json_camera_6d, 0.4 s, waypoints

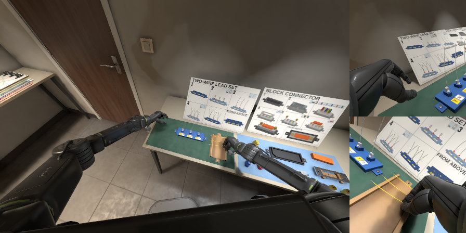R 307 179 727, -20 52 83, 7 -84 55, 0, tips 13 32 105, 14 42 105, 5 37 61, -8 34 55, -18 33 49. L -56 23 756, 68 38 63, -40 91 -12, 8, tips 13 -24 105, 13 -54 105, 5 -37 62, -8 -34 55, -18 -33 50. Base. Camera 696, 0 -63 -77
{"right": {"position": [0.307, 0.179, 0.727], "rotation": [-0.977, -0.166, -0.134, 0.067, -0.835, 0.546], "gripper": 0.000, "thumb": [0.013, 0.032, 0.105], "index": [0.014, 0.042, 0.105], "middle": [0.005, 0.037, 0.061], "ring": [-0.008, 0.034, 0.055], "little": [-0.018, 0.033, 0.049]}, "left": {"position": [-0.056, 0.023, 0.756], "rotation": [0.614, 0.172, -0.770, -0.402, 0.908, -0.118], "gripper": 0.008, "thumb": [0.013, -0.024, 0.105], "index": [0.013, -0.054, 0.105], "middle": [0.005, -0.037, 0.062], "ring": [-0.008, -0.034, 0.055], "little": [-0.018, -0.033, 0.050]}, "base": [0.000, 0.000, 0.000]}

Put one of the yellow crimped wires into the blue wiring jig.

{"right": {"position": [0.307, 0.169, 0.713], "rotation": [-0.977, -0.166, -0.134, 0.067, -0.835, 0.546], "gripper": 0.000, "thumb": [0.013, 0.035, 0.104], "index": [0.014, 0.043, 0.105], "middle": [0.005, 0.037, 0.061], "ring": [-0.008, 0.034, 0.054], "little": [-0.018, 0.033, 0.049]}, "left": {"position": [-0.056, 0.023, 0.756], "rotation": [0.614, 0.172, -0.771, -0.402, 0.908, -0.118], "gripper": 0.009, "thumb": [0.013, -0.024, 0.105], "index": [0.013, -0.054, 0.105], "middle": [0.005, -0.036, 0.061], "ring": [-0.008, -0.034, 0.055], "little": [-0.018, -0.033, 0.050]}, "base": [0.000, 0.000, 0.000]}
